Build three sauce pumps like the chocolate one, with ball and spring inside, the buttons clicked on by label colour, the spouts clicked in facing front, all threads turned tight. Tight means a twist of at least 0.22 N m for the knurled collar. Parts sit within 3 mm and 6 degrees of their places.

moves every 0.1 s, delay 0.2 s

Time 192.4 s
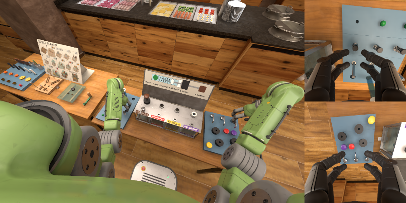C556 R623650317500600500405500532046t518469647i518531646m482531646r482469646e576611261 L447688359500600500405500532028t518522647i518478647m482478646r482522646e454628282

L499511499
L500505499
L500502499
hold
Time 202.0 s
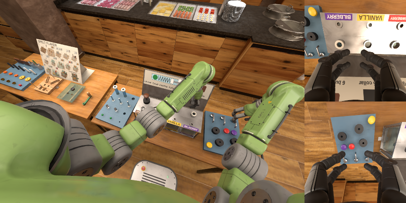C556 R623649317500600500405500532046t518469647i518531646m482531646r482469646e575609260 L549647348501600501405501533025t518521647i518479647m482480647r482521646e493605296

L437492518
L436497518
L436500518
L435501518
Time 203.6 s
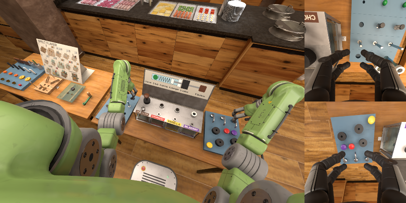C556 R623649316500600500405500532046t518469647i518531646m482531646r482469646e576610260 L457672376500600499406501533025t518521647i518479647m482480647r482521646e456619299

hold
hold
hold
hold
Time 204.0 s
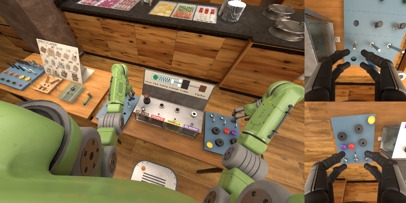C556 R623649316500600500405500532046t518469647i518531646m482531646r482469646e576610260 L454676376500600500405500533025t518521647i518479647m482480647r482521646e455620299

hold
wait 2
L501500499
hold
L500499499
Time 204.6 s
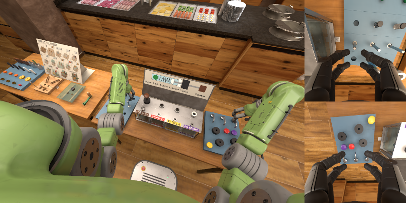C556 R623649317500600500405500532046t518469647i518531646m482531646r482469646e576610260 L454676376500600500405500533025t518521647i518479647m482480647r482521646e455620299

hold
hold
L500507499
L500515499
L500517499
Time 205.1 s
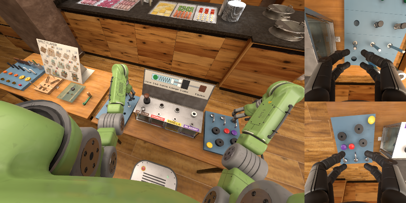C556 R623649317500600500405500532046t518469647i518531646m482531646r482469646e576610260 L454678376500600500405500533025t518521647i518479647m482480647r482521646e455621299

L500516499
L500511499
L499506499
hold
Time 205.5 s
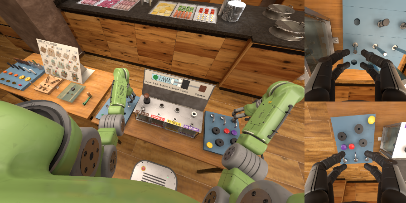C556 R623649317500600500405500532046t518469647i518531646m482531646r482469646e576610260 L454685376500600500405500533025t518521647i518479647m482480647r482521646e455623299

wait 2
Lt500497500i500504500m500503500r500498500
Lt500495500i500506500m500505500r500496500
Lt500495500m500505500r500496500
Lt500495500i500506500m500505500r500496500
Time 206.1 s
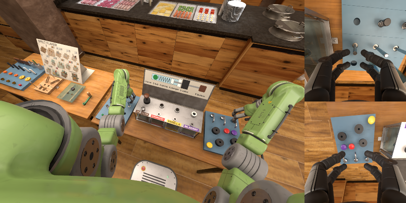C556 R623649317500600500405500532046t518469647i518531646m482531646r482469646e576610260 L454685376500600500405500533022t518519647i518481647m482481647r482520646e455623299

Lt500495500i500506500m500505500r500496500
Lt500495500i500506500m500505500r500496500
Lt500495500i500506499m500505500r500496500
Lt500499500i500501499m500505500r500496500
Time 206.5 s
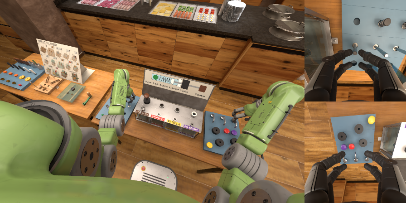C556 R623649317500600500405500532046t518469647i518531646m482531646r482469646e576610260 L454685376500600500405500533009t518513647i518488647m482487647r482515646e455623299

L500500499m500505500r500496500
Lm500505500r500496500
Lr500495500
L500499499m500503500
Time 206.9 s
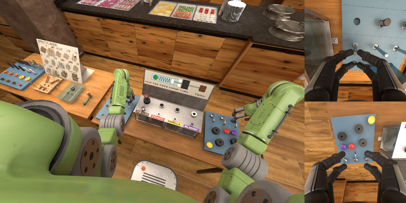C556 R623649317500600500405500532046t518469647i518531646m482531646r482469646e576610260 L454685376500600500405500533008t518512647i518488647m482492647r482511646e455623299

Li500501500r500495500
Lt500493498i500509497m500509496r500493497
Lt500483492i500523489m500523487r500479488
L500498499t500475486i500534479m500534476r500468478
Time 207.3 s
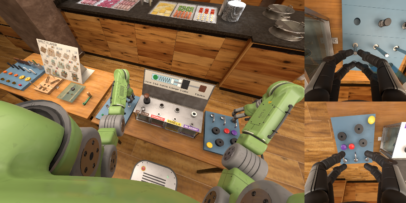C556 R623649317500600500405500532046t518469647i518531646m482531646r482469646e576610260 L454685376500600500405500533008t518512647i518488647m482494647r482508647e455623299

L500489499t500474484i500536476m500536474r500466476
L501479500i500536476r500466476
L510470503
L521463505t500478488i500533480m500532478r500469480
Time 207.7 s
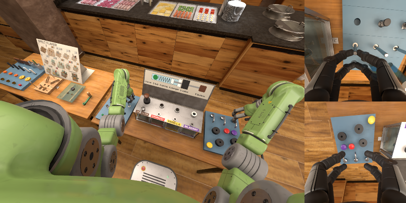C556 R623649316500600500405500532046t518469647i518531646m482531646r482469646e576610260 L454682376500600500405500533003t518509646i518490646m482496646r482506646e455622299

L530456508t500482491i500529484m500528483r500474484
L535453510t500479489i500532481m500531480r500471482
L537452511t500476487i500535478m500534476r500468478
L539454509t500475485i500536476m500535474r500466476
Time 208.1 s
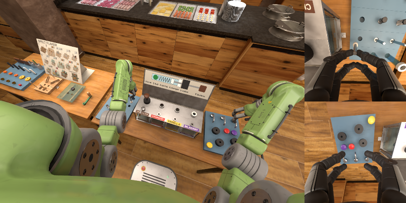C556 R623649317500600500405500532046t518469647i518531646m482531646r482469646e576610260 L465665380500600501405500533003t518509646i518490646m482496646r482506646e460614304

L545463501
L551475491
L555487483
L556495478t501481490i500530483m500529482r500473484
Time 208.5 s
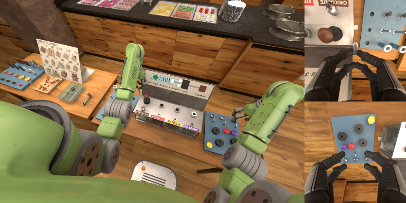C556 R623649316500600500405500532046t518469647i518531646m482531646r482469646e575610260 L484648382500600500405499533003t518509646i518490646m482496646r482506645e468605308

L556499476t501487494i500521490m500520489r500482490
L555500476i500522489m500521488r500481490
L556499477t500487494i500520490m500520489r500482490e525498496
L556499477e526496496
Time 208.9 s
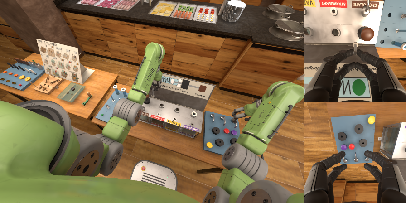C556 R623649316500600500405500532046t518469647i518531646m482531646r482469646e575610260 L509646373499600500405499533004t519509646i518490646m482496646r482506646e479606305

L556499476t500484493i500524488m500523487r500478488
L555499476t500482491i500527485m500526484r500475485
L555499477t500479489i500530482m500530481r500472482
L556499477t500477487i500533479m500532478r500469480
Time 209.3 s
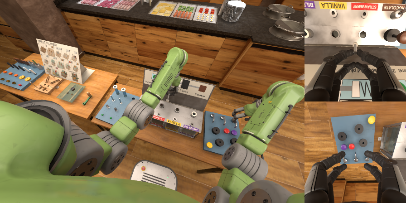C556 R623649316500600500405500532046t518469647i518531646m482531646r482469646e575609260 L534646363499600500405499533004t519510647i518490646m482496646r482506646e491604303

L555499477t500475485i500536476m500535474r500466476
L552499478
L542499482
L530498486m500535475r500466477
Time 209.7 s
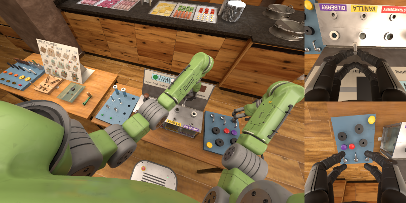C556 R623649316500600500405500532046t518469647i518531646m482531646r482469646e575609260 L559646353499600500405499533003t519509646i518490646m482497646r482506645e505601302

L517498492
L507499496
Lt500478488i500533479m500532478r500469480
L498499499500500499500t500484492i500525486m500524485r500477487
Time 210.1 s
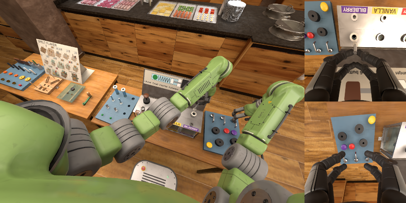C556 R623649317500600500405500532046t518469647i518531646m482531646r482469646e574609260 L571646348499600500405499533003t519509646i518490646m482497646r482506645e511598301

Lt500489495i500518491m500517491r500484492
hold
hold
hold
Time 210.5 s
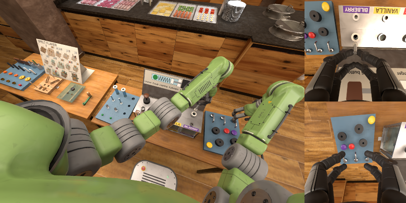C556 R623649317500600500405500532046t518469647i518531646m482531646r482469646e575609260 L571646347500600500405500533004t519510646i518490646m482496646r482507646e511598301

hold
L497498500
hold
L498499499
hold
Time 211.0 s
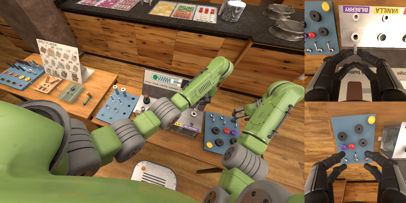C556 R623649317500600500405500532046t518469647i518531646m482531646r482469646e575609260 L571646348500600500405500533004t519510646i518490646m482496646r482507646e511598301

hold
L490500495497500493500
L482501492495500485500
L479504490494500482500t499487494i501520490m500519490r500482491
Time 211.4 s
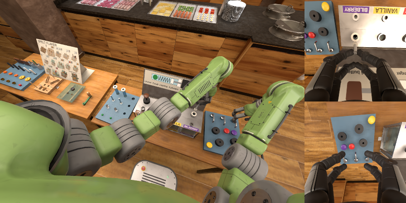C556 R623649317500600500405500532046t518469647i518531646m482531646r482469646e574609260 L570646347504600499406504532004t519510646i518490646m482496646r482507646e508601301

L482504490494500484500t499484492i501524488m500523487r500478488
L489504493496500490500t500482491i501527485m500526484r500475486
L496504497t500483491i501526486m500525485r500476486
L499504500t500488495i501518492m500517491r500484492
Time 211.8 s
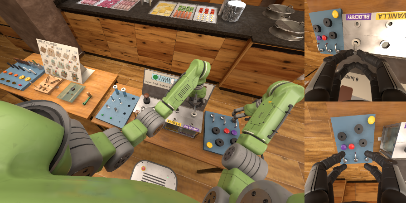C556 R623648317500600500405500532046t518469647i518531646m482531646r482469646e576609260 L564648343526596491409528531003t518509646i518490646m482496646r482507646e496614298

L498502501500500502500i501518492
L502499499502500508500i501518492
L508498496505500514500i501518491
L513498494506500517500t500487494i501520490m500519490r500481491
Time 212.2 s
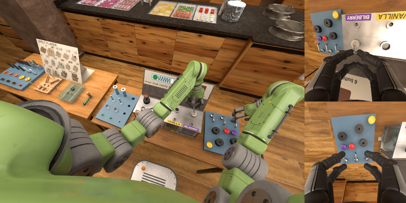C556 R623649316500600500405500532046t518469647i518531646m482531646r482469646e575609260 L564649343521597492408523531004t518510647i518490646m482496646r482507646e497612298

L513499493506500516500t500488494i501518491m500517491r500483492
L508500495504500510500i501518492
L502501498i501518492
Li501518492
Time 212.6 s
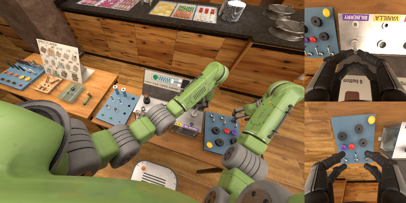C556 R623649317500600500405500532046t518469647i518531646m482531646r482469646e575610260 L569649342500600500405500532004t518510646i518490646m482496646r482507646e508604298

L497501499t500485493i501522489m500521488r500479489
Lt500483491i501525486m500525485r500476486
Lt500480490i501529484m500528483r500473484
Lt500484493i501524488m500523487r500478488
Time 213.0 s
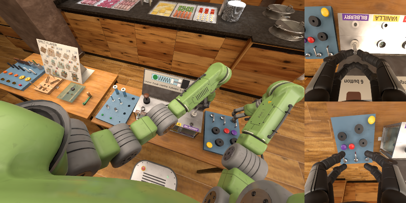C556 R623649317500600500405500532046t518469647i518531646m482531646r482469646e575609260 L569649342500600500405500532003t518510646i518490646m482496646r482507646e508604297

Lt500495498i500508497m500508496r500492497
Lt500501500i500499500m500499500r500501500
Lt500501500i500498500m500498500r500501500
Lt500502500i500498500m500498500r500502500
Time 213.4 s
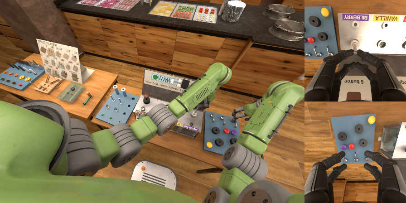C556 R623649317500600500405500532046t518469647i518531646m482531646r482469646e575609260 L569649342499600500405500532005t518511647i518489646m482495647r482507646e508603297

Lt500502500i500498500m500498500r500502500
L499498499t500505500i500495500m500494500r500506500
L498491499m500491500r500506500
L498485499t500502500i500497500r500505500
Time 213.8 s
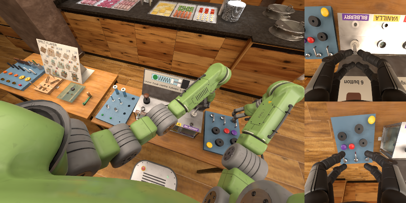C556 R623649317500600500405500532046t518469647i518531646m482531646r482469646e575609260 L569649342500600500405500532011t518514647i518486646m482492647r482510646e508604297

L498487500i500500501
L498491499i500501500
Lr500501500
hold
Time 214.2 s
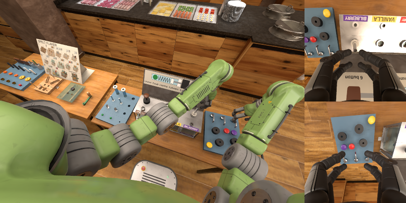C556 R623649317500600500405500532046t518469647i518531646m482531646r482469646e575609260 L569644342500600500405500532016t518516647i518484647m482485647r482515646e508601298

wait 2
Lt500494500i500504500m500505500r500496500
hold
Lt500494500i500504500m500505500r500496500
Lt500494500i500505500m500506500r500495500
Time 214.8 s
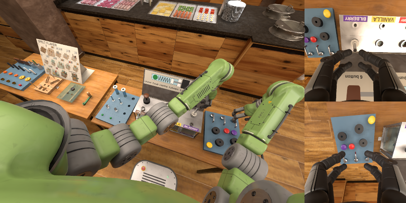C556 R623649317500600500405500532046t518469647i518531646m482531646r482469646e575609260 L569644342500600500405500532011t518513647i518486646m482486647r482514646e508601297

Lt500495500i500505500m500505500
Lt500495500i500505500m500506500r500495500
L498502499i500505500r500495500
L498509499i500505500r500495500
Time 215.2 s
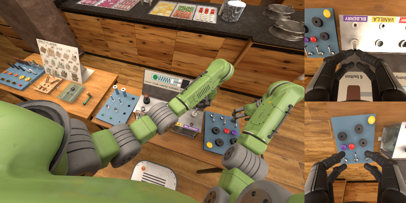C556 R623649317500600500405500532046t518469647i518531646m482531646r482469646e575609260 L569644342500600500405500532000t518506647i518491647m482492647r482509646e508601297

L499514499t500491496i500513495m500513494r500488495
L498518499t500492497i500510496m500511495r500491496
L498521499t500492496e499508499
L498520500t500494497i500508496m500509496r500493496e497507498
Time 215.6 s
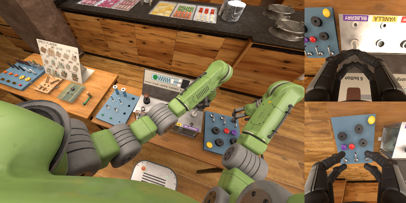C556 R623649317500600500405500532046t518469647i518531646m482531646r482469646e575610261 L569648342500600500405500532000t518505647i518493647m482495647r482506647e508604298

L498518500i500509496m500510496r500492496
L497516499t500491496i500513494m500513494r500489494
L497513498t500492497i500510496m500510495r500492496
L497511498
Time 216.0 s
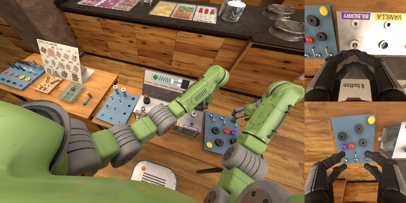C556 R623649317500600500405500532046t518469647i518531646m482531646r482469646e575610261 L569654342500600500405500532000t518505647i518492647m482495647r482507646e508606297

L497511498
hold
L497511499
hold
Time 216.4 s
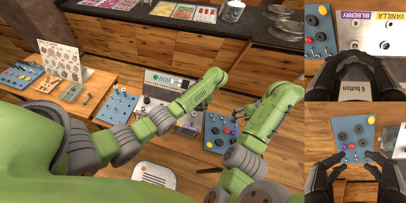C556 R623649317500600500405500532046t518469647i518531646m482531646r482469646e576610261 L570655343501600500405501532000t518504646i518492646m482496647r482507646e508606298

hold
hold
hold
L497500499t500496498i500508497m500507497r500493497
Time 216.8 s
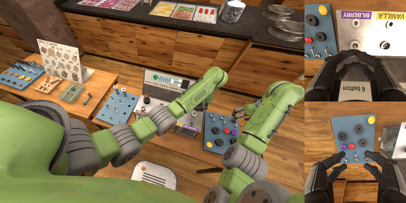C556 R623649317500600500405500532046t518469647i518531646m482531646r482469646e575610261 L570655343501600499405501532000t518504646i518492646m482496647r482507646e508606298

L496489500t500507500i500497499m500495499r500504499
L486485504t500521500i500484500m500480500r500517500
L471486508t500525500i500478500m500475500r500522500
L453490512r500519501
